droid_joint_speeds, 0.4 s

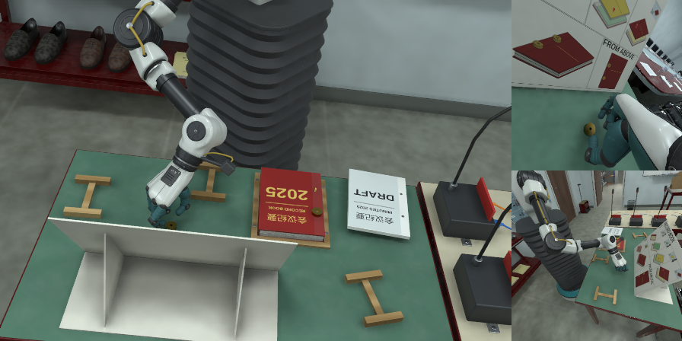R joints -21 48 91 9 -74 103, 266 -598 22, 0 0 -100, 0 -100 0, 20, tips 17 22 107, 17 72 108, 7 43 74, -10 40 66, -21 39 60. Torso joints 430. Base. Camera 942 -1206 991, -45 60 -66, 74 67 11

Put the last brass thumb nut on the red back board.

[0.07, -0.10, -0.11, -0.08, 0.06, -0.06, 0.79, 0.000, 0.000, 0.000, 0.000, 0.000, 0.000, 0.000, 0.000, 0.000, 0.000, 0.000, 0.000, 0.000, 0.000, 0.000, 0.000, 0.000, 0.000, 0.000]
